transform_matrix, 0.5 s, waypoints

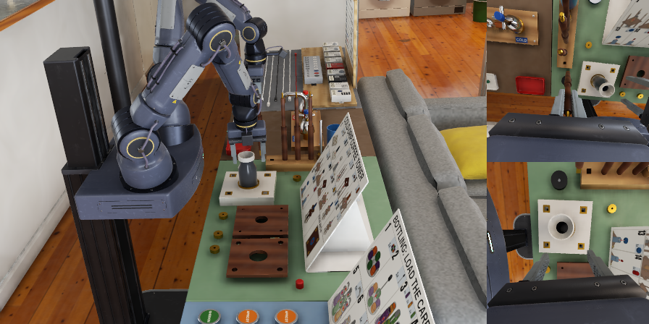R 324 31 154, -1 17 -99, 100 9 0, 75. L 349 236 269, 0 1 -100, -1 -100 -1, 12. Base. Camera 474 -1479 933, -10 88 -46, 99 7 -7
right matrix: -0.094 0.995 -0.012 0.324 0.981 0.095 0.167 0.031 0.167 0.004 -0.986 0.154; gripper: 0.075
left matrix: 1.000 -0.007 0.003 0.349 -0.007 -1.000 0.005 0.236 0.003 -0.005 -1.000 0.269; gripper: 0.012
base: 0.000 0.000 0.000

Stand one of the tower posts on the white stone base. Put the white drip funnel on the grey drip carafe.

right matrix: -0.031 1.000 0.004 0.379 0.998 0.030 0.057 -0.133 0.057 0.006 -0.998 0.111
left matrix: 1.000 -0.024 -0.001 0.250 -0.024 -1.000 0.007 0.110 -0.001 -0.007 -1.000 0.267; gripper: 0.000
